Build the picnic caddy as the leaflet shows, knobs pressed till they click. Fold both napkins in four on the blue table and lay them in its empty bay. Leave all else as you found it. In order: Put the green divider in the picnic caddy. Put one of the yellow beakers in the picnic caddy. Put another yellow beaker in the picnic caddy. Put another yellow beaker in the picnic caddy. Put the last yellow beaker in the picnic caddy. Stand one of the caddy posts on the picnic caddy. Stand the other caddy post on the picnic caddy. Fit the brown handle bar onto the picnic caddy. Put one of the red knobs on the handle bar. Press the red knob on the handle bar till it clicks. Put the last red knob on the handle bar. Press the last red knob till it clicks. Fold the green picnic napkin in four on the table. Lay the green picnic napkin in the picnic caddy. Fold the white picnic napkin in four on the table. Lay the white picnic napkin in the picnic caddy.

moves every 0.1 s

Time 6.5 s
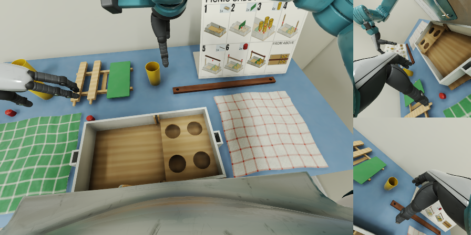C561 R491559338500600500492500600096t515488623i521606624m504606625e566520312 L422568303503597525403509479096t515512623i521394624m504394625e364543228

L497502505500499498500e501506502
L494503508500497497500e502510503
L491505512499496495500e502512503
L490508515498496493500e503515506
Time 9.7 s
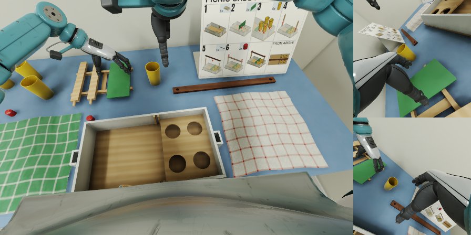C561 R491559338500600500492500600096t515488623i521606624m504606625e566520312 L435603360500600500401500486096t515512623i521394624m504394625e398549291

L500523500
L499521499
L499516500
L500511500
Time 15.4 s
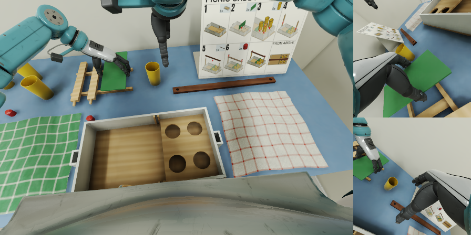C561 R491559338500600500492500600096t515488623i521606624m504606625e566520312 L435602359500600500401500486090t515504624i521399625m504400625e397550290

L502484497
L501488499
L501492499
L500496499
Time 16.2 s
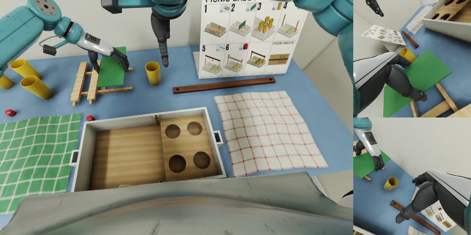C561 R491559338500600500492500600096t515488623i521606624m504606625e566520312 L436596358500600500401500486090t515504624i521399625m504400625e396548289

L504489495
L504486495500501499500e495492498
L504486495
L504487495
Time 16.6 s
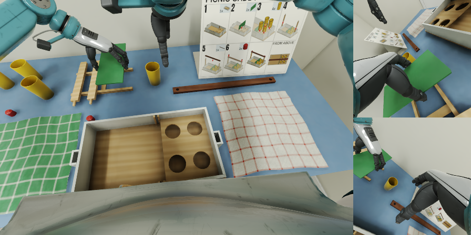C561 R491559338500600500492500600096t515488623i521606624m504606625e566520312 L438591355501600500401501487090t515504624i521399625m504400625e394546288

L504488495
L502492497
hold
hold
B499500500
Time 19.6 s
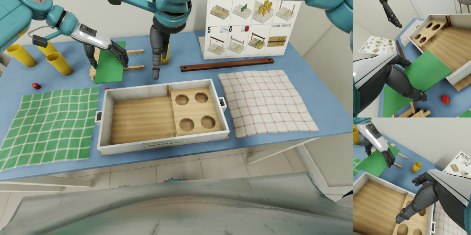C561 R487565326477594474504528596096t515488623i521606624m504606625e570518312 L439588354501600500401501487090t515504624i521399625m504400625e393545288

R490508469473519516500e512494497
R490504467469523517500e513493496
R490499468465527517500e514495496
R489493469462532516500e516493495
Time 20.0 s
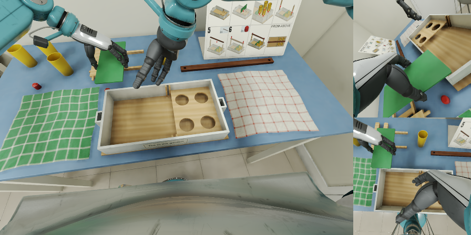C561 R480564312441564451522571566096t515488623i521606624m504606625e575516310 L439588354501600500401501487090t515504624i521399625m504400625e393544288

R488488473458537514500e515494495
R488482481455540512500e517493494
R489479488452543511500e516495494
R491477497450545509500e518496494
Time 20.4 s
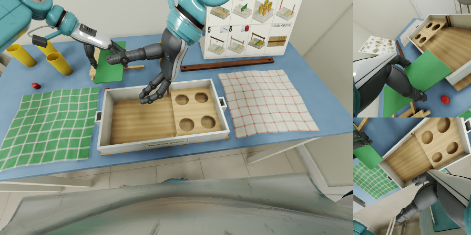C561 R474555305406521471525596489096t515488623i521606624m504606625e582513308 L439588354501600500401501487090t515504624i521399625m504400625e393545288

R494477508448546506500e517495492 Le500499500
R497479516447546505500e516495492 Le500501500
R501483523446545504500e515496492
R505487528447543504500e514496492
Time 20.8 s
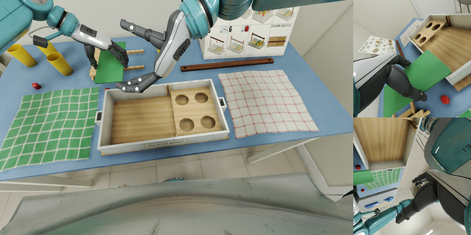C561 R473546315405513528484556419096t515488623i521606624m504606625e589511304 L439588354501600500401501487090t515504624i521399625m504400625e393545288

R509492530449541504500e513496492
R513497531451539504500
R516500530454536504500
R518504527459533504500
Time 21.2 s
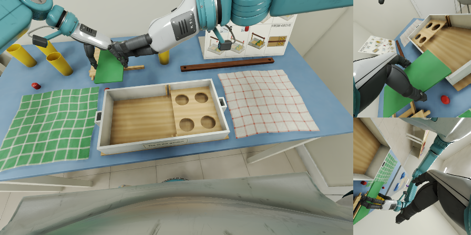C561 R480546329430541558434493425096t515488623i521606624m504606625e595509301 L439588354501600500401501487090t515504624i521399625m504400625e393545288

R518506524464530504500
R516508520468526504500
R515508515474521504500
R513506511480516503500
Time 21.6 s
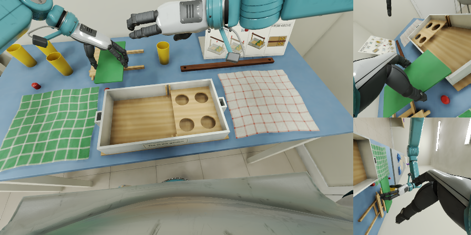C561 R488550337448564557415463464096t515488623i521606624m504606625e598508298 L439588354501600500401501487090t515504624i521399625m504400625e393545287

R509504508486512502500
R505503505492507501500
hold
R501500500
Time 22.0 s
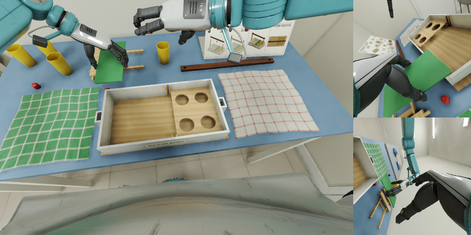C561 R490552339452569554413458476096t515488623i521606624m504606625e599508297 L439588354501600500401501487090t515504624i521399625m504400625e393545287

R500500500500500500500
R500500500
hold
R500499501
R500498504500502501500
R499498509500504502500
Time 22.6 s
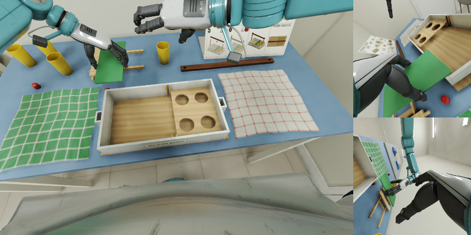C561 R490551340452569555412457478096t515488623i521606624m504606625e599508297 L439588354501600500401501487090t515504624i521399625m504400625e393545288

R499497514500505502500
R499496518500507501500e497508505
R500497522499509501500e498512506
R503499524498510501500e497512506
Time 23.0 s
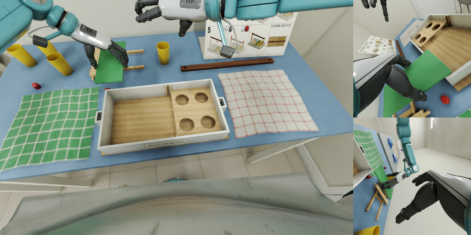C561 R490550349458569559411455488096t515488623i521606624m504606625e598512300 L439588354501600500401501487090t515504624i521399625m504400625e393545288

R505501526497510500500e497513507
R506504526495510499500e496517507
R506508524492510498500e497519507
R507511519490508497500e496520507
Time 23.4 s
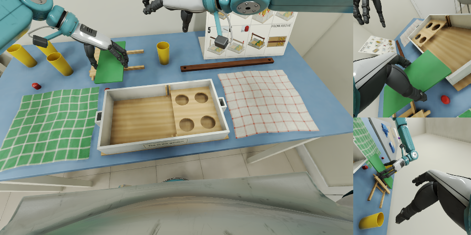C561 R493553360468575558410457506096t515488623i521606624m504606625e597518302 L439588354501600500401501487090t515504624i521399625m504400625e393544288

R508516514488505496500e495521507
R507516509486502496500e495521506
R505516502485498497500e496523505
R503514495484494499500e496522504
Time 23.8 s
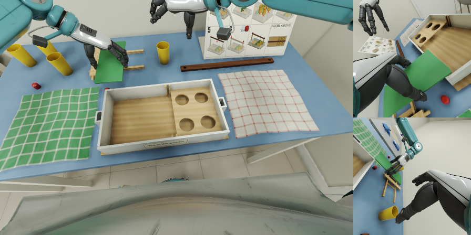C561 R496560361472587540408464515096t515488623i521606624m504606625e595527305 L439588354501600500401501487090t515504624i521399625m504400625e393545288

R500511491484491502500
R498506487485488505500
R498502485487487508500
R498496485489486511500e498519500
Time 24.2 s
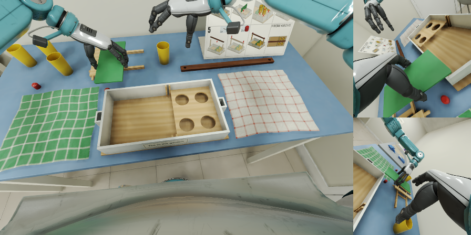C561 R495562355459590515409458506096t515488623i521606624m504606625e593536306 L439588354501600500401501487090t515504624i521399625m504400625e393545288

R498491486491486513500e497517500
R499488487493487514500e497516500
R500487489494489515500e498515499
R502486493496491514500e498513499
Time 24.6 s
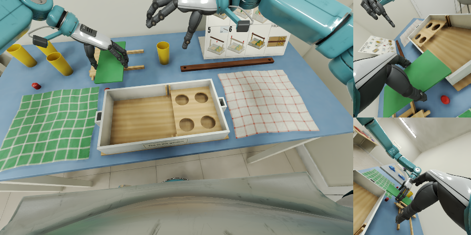C561 R494556349440580498420440496096t515488623i521606624m504606625e592543306 L439588354501600500401501487090t515504624i521399625m504400625e393545288

R502486495498493512500e498511499
R502489496498495510500e498508500
R502493498499496508500e499505500
R501496499e499503500
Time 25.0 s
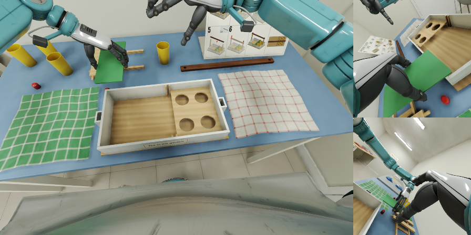C561 R495552347430571492430430491096t515488623i521606624m504606625e592547305 L439588354501600500401501487090t515504624i521399625m504400625e393545288

Re500502499
hold
hold
hold
Rt500504501i500497501m500496500 L504498497500500497500
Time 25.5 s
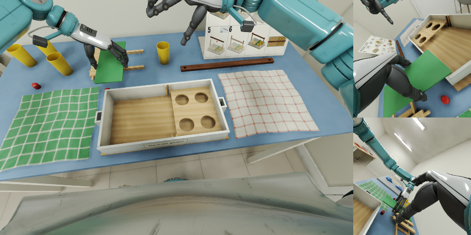C561 R495552347430571492430429491096t515488623i521606624m504606625e591547305 L439588354501600500401501487090t515504624i521399625m504400625e393545287

Rt500509501i500491501m500490500 L509496494501500494500
Rt500511501i500489501m500488500 L513494491501500492500
Rt500513500i500488500m500488500 L516492488501500490500
Rt500512500i500489500m500488500 L517492488502500488500
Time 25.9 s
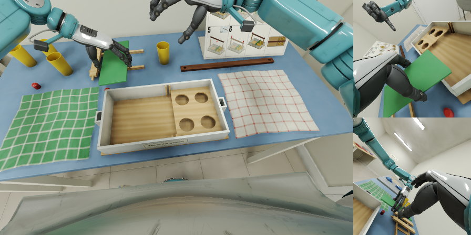C561 R495552347430571491430430491080t515499624i521594626m504594625e591547305 L444585351512599501402512487090t515504624i521399625m504400625e390547284

Rt500512500i500489500m500488500 L517492488502500488500
Rt500514500i500488500m500488500 L517493488501500488500
Rt500513500i500489500m500488500 L518493487501500488500
Rt500501500i500500499m500499500 L517493487502500488500
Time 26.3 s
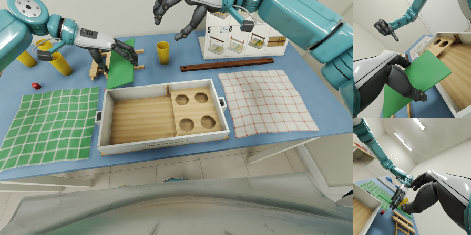C561 R495552347430571491430430491050t515515624i521580626m504580625e591547305 L452582345529595504405530487090t515504624i521399625m504400625e386551280

Rt501511499i500493499m500496499 L517493488502500488500
Rt500499500i500497500m500498500 L517493488501500488500e495507491
Rt500503500m500495500 L518493488501500488500
Rt500501500i500499500m500499500 L518493488502500488500
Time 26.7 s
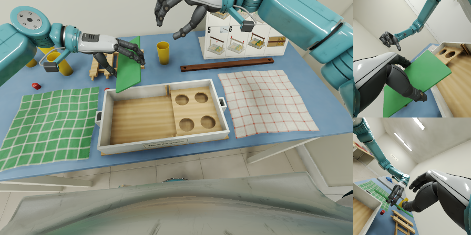C561 R495552347430571492430430491042t516519624i521575625m504576625e591547305 L461579340546589506412546488090t515504624i521399625m504400625e384555276

Rt501520496i500488498m500495499 L517493488502500489500
Rt500501500i500498500m500498500 L517493488501500489500
Rt500508498i500494499m500495499 L518494488501500488500
R498502500t499491502i500505501m500500501 L517494489502500488500
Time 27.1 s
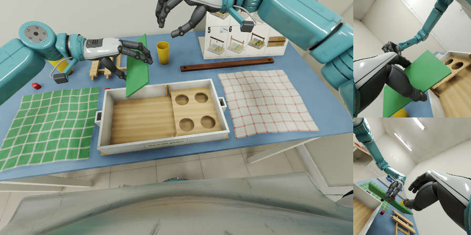C561 R495552347430571491430430491030t516526623i521570625m504573625e591547305 L469576335560579508421561489090t515504624i521399625m504400625e383561272

R495505499 L515494490502500490500
R492509499e493512501 L512496492501500492500
R490510499m500501500e490516501 L508497494500501495500
R489511499499500500500e490515500 L504498497500501497500
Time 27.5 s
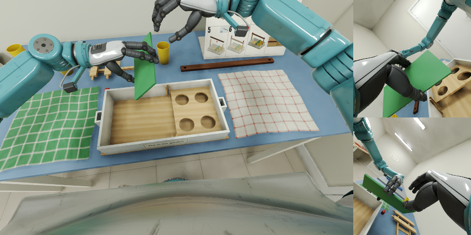C561 R492555347430571491430430491037t515521625i521573625m504573626e589551306 L475573331569571509429570490090t515504624i521399625m504400625e384565270

R489511498
R489511498
R489511499
R489511499
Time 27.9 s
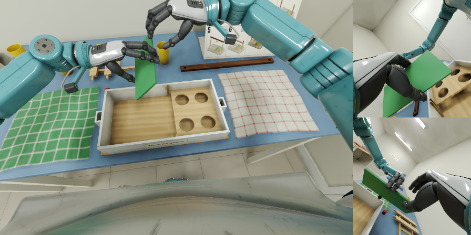C561 R487560347430571491430429491038t515521625i521573625m504573625e585555306 L475573331570571509430571491090t515504624i521399625m504400625e384566270

R490511498
R489511498
R489511499
R490510499 L500500500
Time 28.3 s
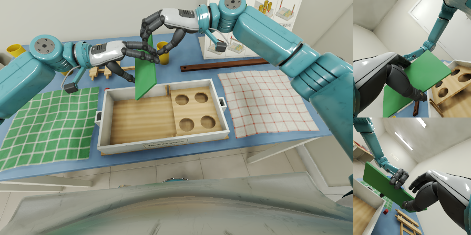C561 R482564346430571491430429491038t515521625i521573625m504573625e582558306 L475573331570571509430571491090t515504624i521399625m504400625e384566270

R491509499
R493507499
R495505499
hold
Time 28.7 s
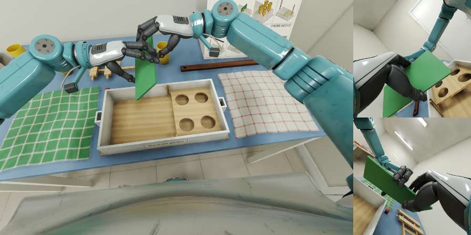C561 R479568345430571491430429491038t515521625i521573625m504573625e579560306 L475573331570571509430571491090t515504624i521399625m504400625e384566270

R500501500500499500500
R500500500
hold
Rt500504500i500498500m500497500
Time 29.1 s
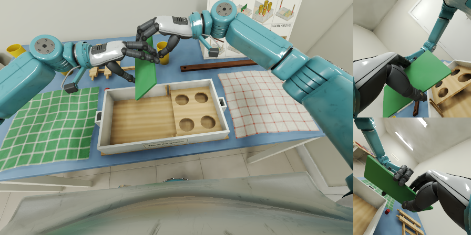C561 R479568345430571490430429491038t515521625i521573625m504573625e579560306 L475573331570571509430571491090t515504624i521399625m504400625e385566270

Rt500507500i500495500m500495500
Rm500495500
Rt500506500i500495500m500495500
Rt500505500i500495500m500495500
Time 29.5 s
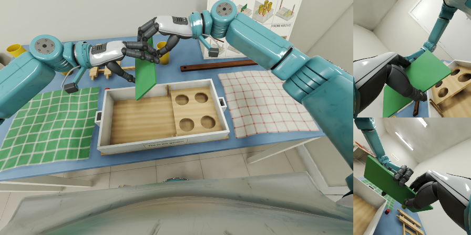C561 R479568345430571490430429491025t515528625i521568625m504567625e579560306 L475573331570571509430571491090t515504624i521399625m504400625e384566270

Rt500505500i500495500m500495500
Rt500505500i500495500m500495500
Rt500505500i500495500m500495500
Rt500505500i500495500m500495500
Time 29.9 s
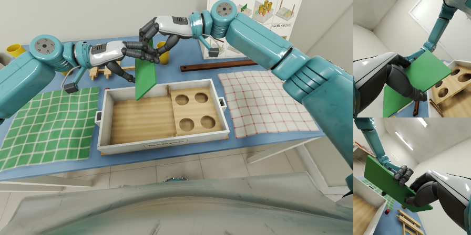C561 R479568345430571490430429491013t515534625i521562625m504561625e579560306 L475573331570571509430571491090t515504624i521399625m504400625e384566270

Rt500506500i500495500m500495500
Rt500506500i500495500m500495500
Rt500506500i500495500m500495500
Rt500502500i500495500m500497500
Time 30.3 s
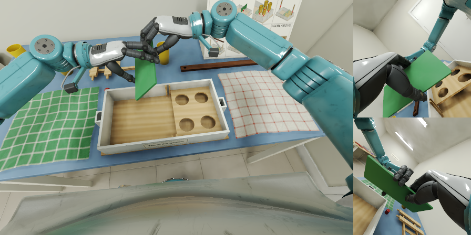C561 R479568345430571490430429491003t515538625i521557626m504557626e579560306 L475573331570571509430571491090t515504624i521399625m504401625e384566270

Rt500504499i500498500
Rt501516494i499492496m500495497
Rt503528488i499485493m500492495
Rt504535483i499480490m501489494
Rt504533483
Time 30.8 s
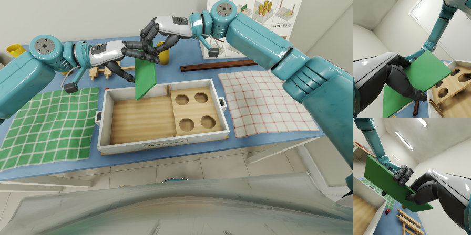C561 R479568345430571490430429491000t515541625i520555625m504556625e579560306 L475573331570571509430571491090t515504624i521399625m504400625e384566270

hold
Lt500478502i501515503
Ri503480490m500488494
hold
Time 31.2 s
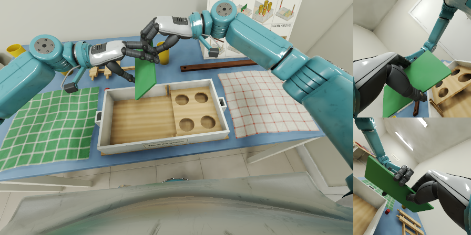C561 R479568345430571490430429491000t514541624i517555625m505556625e579560306 L475573331570571509430571491090t515505624i522399625m504401625e384566270

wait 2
Lt500483502i499511502m500505501
Lt500494501i500504501m500502500
Lt500501500i500499500m500499500
Lt500501500
Lt500501500i500499500m500498500
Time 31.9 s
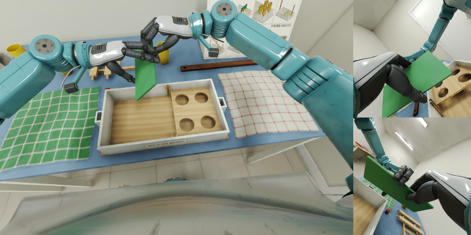C561 R479568345430571490430429491000t515541625i520555625m505556625e579560306 L475573331570571509430571491095t514508624i522397625m504399625e384566270

Lt500501500i500499500m500497500
Lt501505499i500497499m500494500
Lt501505499
Lm500497500
Lt500501500
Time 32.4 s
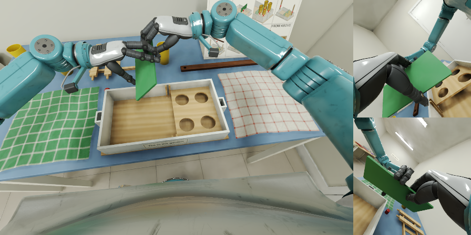C561 R479568345430571490430429491000t515541625i520555625m505556625e579560306 L475573331570571509430571491096t515513623i522394624m504393625e384566270

Li499500500
Lt500499500
hold
L496496499
L492492499
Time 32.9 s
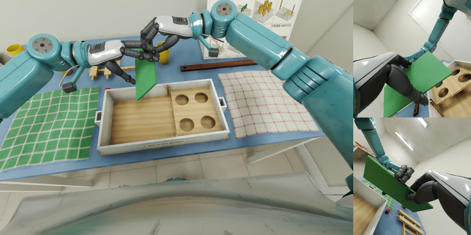C561 R479568345430571490430429491000t515541625i520555625m505556625e579560306 L474572331570571509430571491096t515512623i521394624m504393625e384565270

L487487498
L483483498500499500500
L482481498e489486494
L482482497
